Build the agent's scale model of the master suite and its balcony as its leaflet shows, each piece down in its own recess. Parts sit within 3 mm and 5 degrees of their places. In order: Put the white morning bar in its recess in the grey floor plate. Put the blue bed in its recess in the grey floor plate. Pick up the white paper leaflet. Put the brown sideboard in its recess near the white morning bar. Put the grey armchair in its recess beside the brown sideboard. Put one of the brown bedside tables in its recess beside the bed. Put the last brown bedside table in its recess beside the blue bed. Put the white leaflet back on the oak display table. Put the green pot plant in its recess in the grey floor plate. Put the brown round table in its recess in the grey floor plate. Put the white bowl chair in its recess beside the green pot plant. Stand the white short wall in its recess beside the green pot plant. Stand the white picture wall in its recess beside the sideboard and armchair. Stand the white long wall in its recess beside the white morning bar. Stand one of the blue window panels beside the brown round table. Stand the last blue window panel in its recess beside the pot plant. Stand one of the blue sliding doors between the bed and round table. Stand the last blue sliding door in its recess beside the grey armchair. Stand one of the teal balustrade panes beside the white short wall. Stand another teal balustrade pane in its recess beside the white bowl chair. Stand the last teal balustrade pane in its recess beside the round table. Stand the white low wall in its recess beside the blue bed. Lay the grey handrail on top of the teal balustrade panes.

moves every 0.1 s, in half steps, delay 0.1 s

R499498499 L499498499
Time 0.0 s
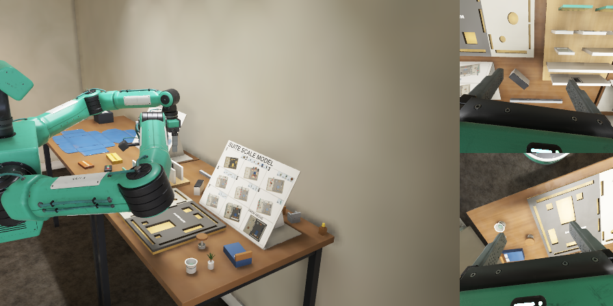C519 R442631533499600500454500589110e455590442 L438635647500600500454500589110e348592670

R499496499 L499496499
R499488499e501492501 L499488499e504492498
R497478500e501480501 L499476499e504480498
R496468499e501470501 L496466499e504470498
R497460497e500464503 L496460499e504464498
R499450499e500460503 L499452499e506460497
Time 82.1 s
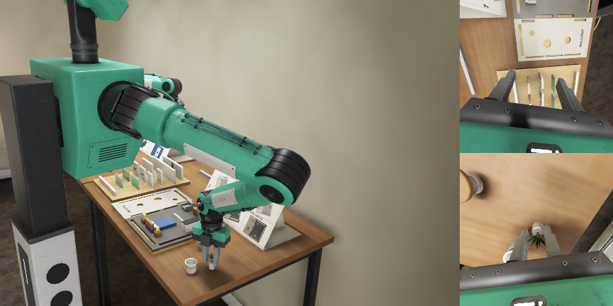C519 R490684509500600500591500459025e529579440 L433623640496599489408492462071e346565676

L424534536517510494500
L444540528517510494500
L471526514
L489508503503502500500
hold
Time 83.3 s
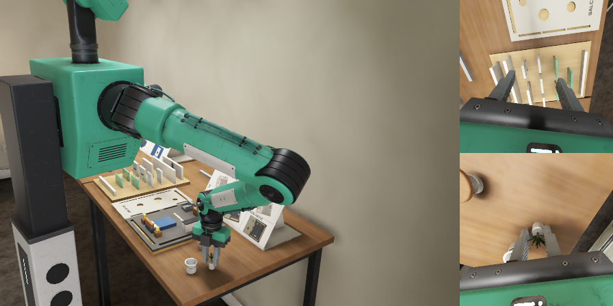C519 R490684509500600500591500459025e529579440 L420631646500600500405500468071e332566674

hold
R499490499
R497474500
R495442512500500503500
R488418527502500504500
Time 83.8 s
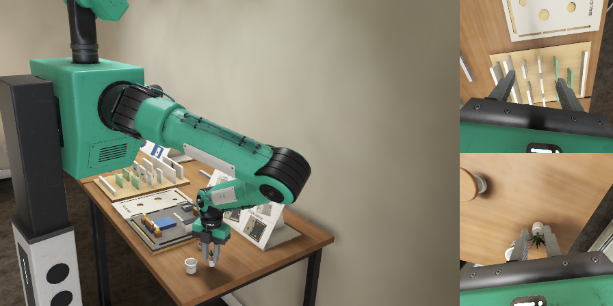C519 R490678510499600500591501459025e528577438 L420631646500600500405500468071e332566674

R478424553502500504500
R468444576502500504500e536510576
R463464593502500504500
R460480599502500504500
R460488599503500506500
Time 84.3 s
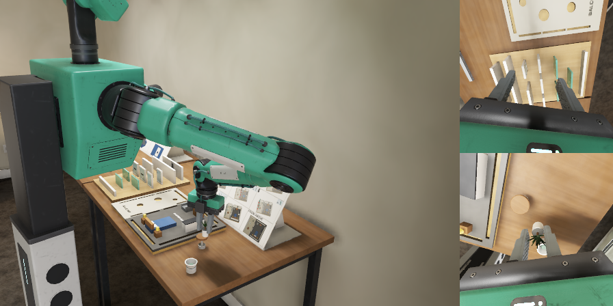C519 R481664531495600502591505459025e536580459 L421631646500600500405500468071e332567674

R459492598503500506500e519528618
R459494598503500506500e512522620
R460494599503500506500
R461494601504500504500
R460494599504500504500
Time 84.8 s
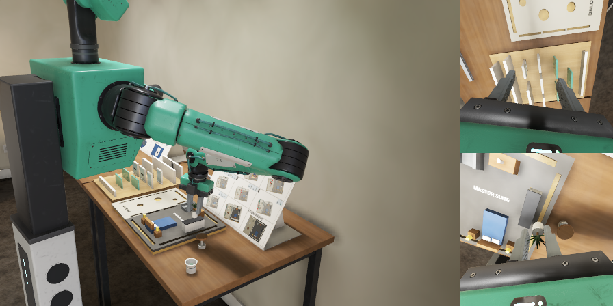C519 R470663559490599504590510459025e538588491 L420631646500600500405500468071e332566674

R461492598503500506500e483512604
R461492598503500506500
R461494598
R461494598504500504500
R460492599504500504500
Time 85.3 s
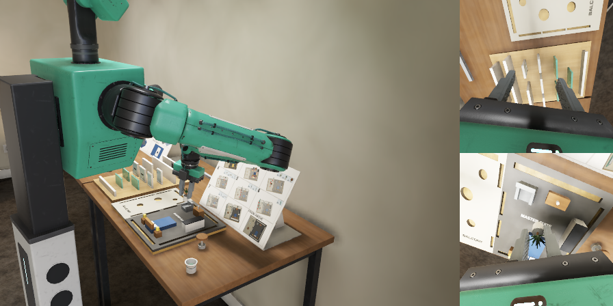C519 R459661587486599506590515459025e531592518 L420631646500600500405500468071e332566674

R461494598503500506500
R461504598503500506500e458506581
R464514595504500504500e453512574
R471532579504500504500
R477548558504500504500
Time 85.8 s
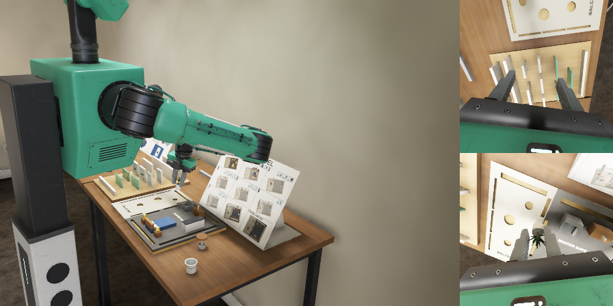C519 R448664614481598507589520459025e518596539 L420631646500600500405500468071e332566674

R487548532
R496540510
R501522499501500501500
hold
hold
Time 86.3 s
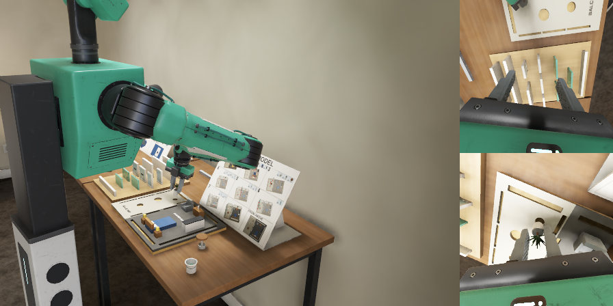C519 R446673618479597509589522460025e514601541 L420631646500600500405500468071e332566674

R500498497
hold
hold
R501498496
R503498494
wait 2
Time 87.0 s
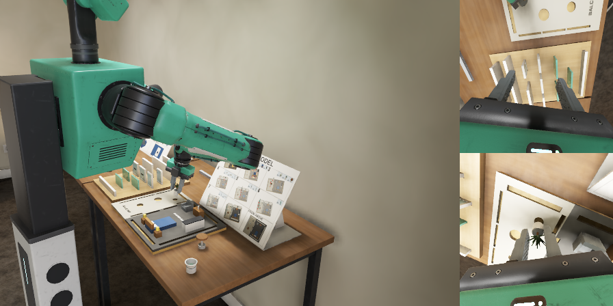C519 R447673618479597509589522460025e514601540 L420631646500600500405500468071e332566674

hold
R491496513494500492500 L500468497501504499500
R480494528487502485500 L500436497501508499500e499474501
R476498529484502482500 L497420500500510500500e501468501
R484506520484500482500 L497414500500510500500e501468501
R493514510491500489500 L499410499500510500500
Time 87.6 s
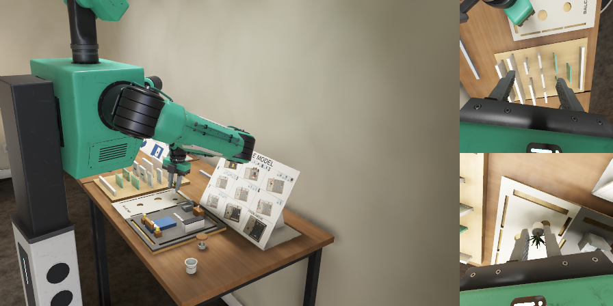C519 R443672623488599500590511458025e507599551 L420620647500600500404500473071e331562674

R500518500498500496500 L500410497500510500500
R501516496 L503418497501512501500
R500514497 L501432499501510501500
L499462499
R499502499500500500514 L497488497499502501500
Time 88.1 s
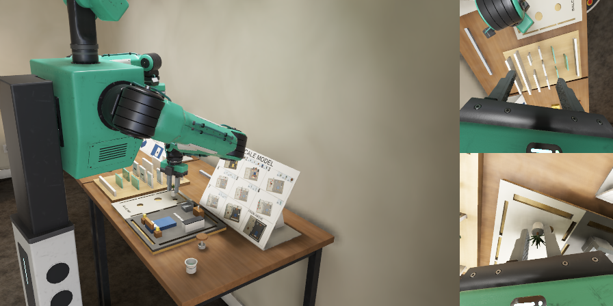C519 R442677624493600496590504457025e502600555 L420596647500600501401500483071e331554674

hold
hold
R501498496
R500498494501500499500
R498504493504500493500
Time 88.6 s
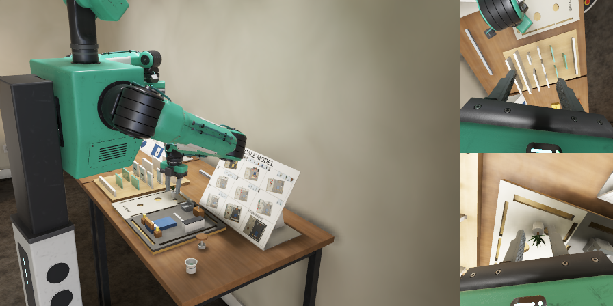C519 R442677624493600496590504457039e502600555 L420596647500600500401500483071e332554674

R500512492508500488500
R498508493507500490500
L500498497
hold
R501498499500500500461
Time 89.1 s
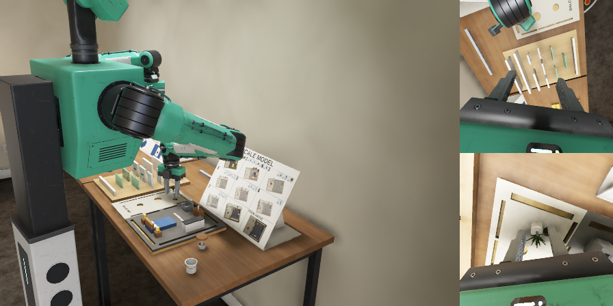C519 R442679623500600500590500457039e501600555 L420596647500600500401500483071e332554674

hold
hold
hold
hold
hold
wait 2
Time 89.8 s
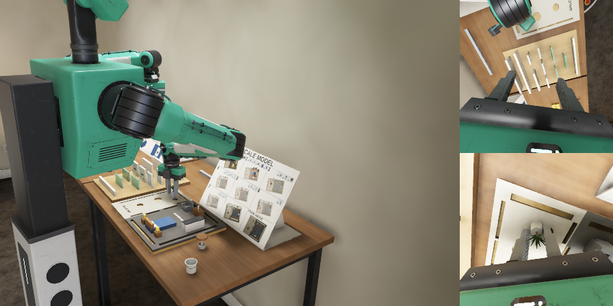C519 R442679624500600500590500457025e501600555 L420596647500600500401500483071e332554674

L501498496
hold
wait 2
R500486497
R501472496500500503500
R504464490505500513500
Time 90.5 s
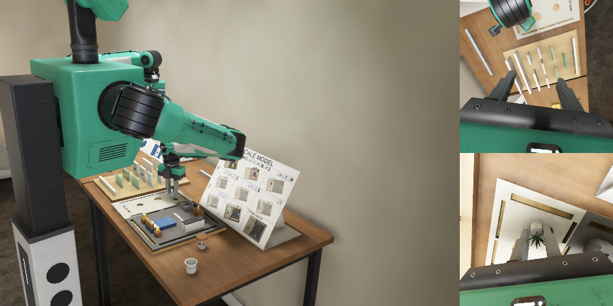C519 R442677623500600500590500457025e502599555 L420596647500600500401500483071e332554674

R506464481508498524500
R509472476510498528500
R513486474511498526500
R512500478508498518500
R506512484
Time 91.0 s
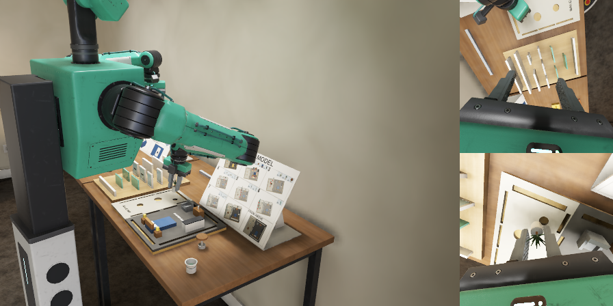C519 R445671619479598508589522460025e514601541 L420596647500600500401500483071e332554674

R500510492500500503500 L497498497
hold
hold
hold
R503514497
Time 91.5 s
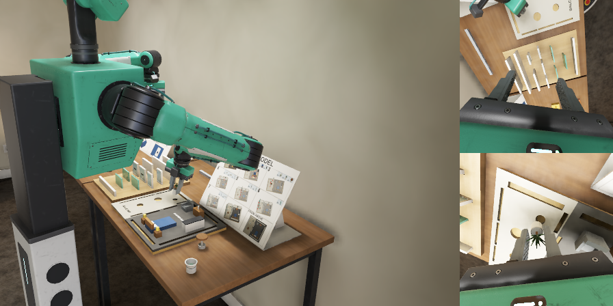C519 R445673618477597508588524460025e514602540 L420596647500600500401500483071e332554674

R503528497499500501500
R500526497
R499518499
R499512499
R500508497
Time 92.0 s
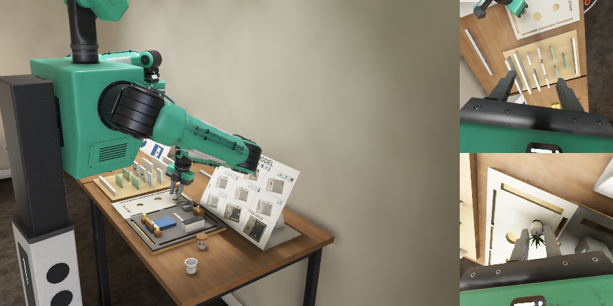C519 R446679618476597507588525460025e512605540 L420596647500600500401500483071e332554674

R501504496
R504502496
hold
R504502496498500496500
R501504496494500486500
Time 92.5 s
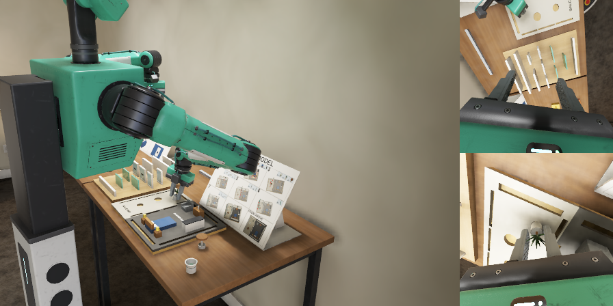C519 R446680618476597508588525460025e512605539 L420596647500600500401500483071e332554674

R500508497489500476500
R499510499486500471500
R499510499488500472500
R500506497492500482500
hold
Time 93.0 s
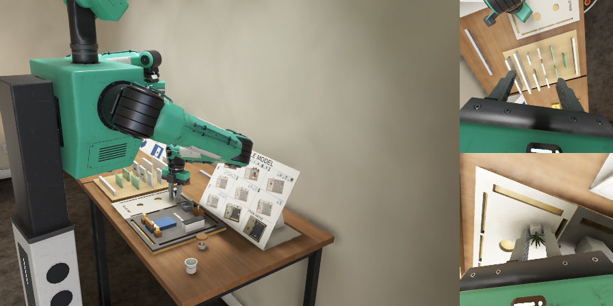C519 R445682618498600498591501459025e505602550 L419596647500600500401500483071e332554674

hold
R503504497500500500514
hold
hold
hold
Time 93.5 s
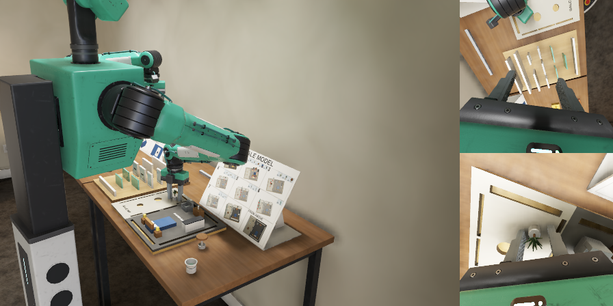C519 R446683618499600497591500459039e505602551 L420596647500600500401500483071e332554674

R498492496
R500478497
R501460499e510474507
R500442497
R501436490499502501500 L502500491500500500492
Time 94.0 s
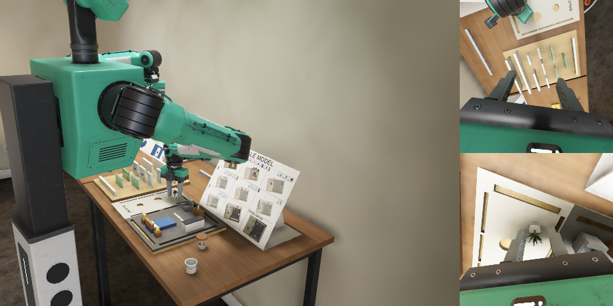C519 R446678618499600497591500459039e506599551 L420596647500600500401500483071e332554674

R510454454497512503500 L514514467496500499500
R518476419497520503525 L532528439493500499500
R524492400494524503500 L542540422491502498500e561510510
R526496396494526503500 L545546416491502498500
R523496396494526503500 L542548416490502499500
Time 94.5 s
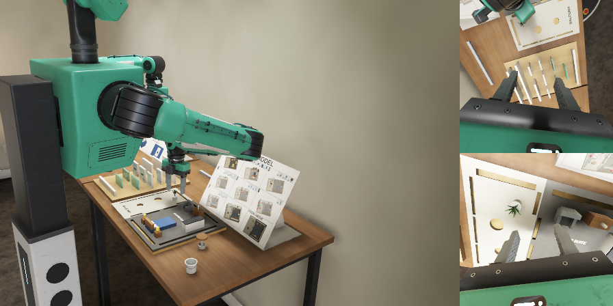C519 R450668600496600495584500445064e520596537 L427603634501600495401500484063e345557677

R521496397494524503500 L541550415490502499500
R521498397496524504500 L541550415490500499500
R521498397495524506500 L543550415489500498500
R521496397495524506500e533494408 L543550415490502496500
R522496400496524504500 L542550416491502498500
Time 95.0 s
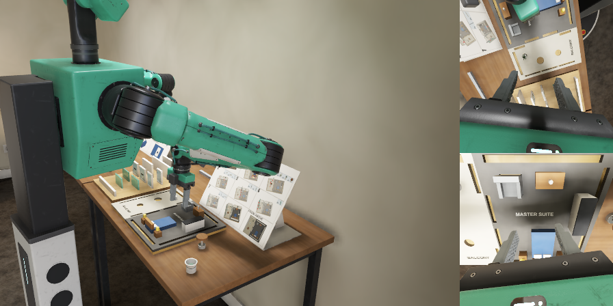C519 R457667573491599492569501427064e531597512 L439618611502599485401500485063e367566676

R522496400496524504500 L541550418490502499500
R521496397496524504500 L542552416490502499500e580542478
R522496400496524504500 L543550418491500498500
R522496400496524504500e508478385 L541550418491500498500
R522496403496524504500e502470382 L541548418490502496500
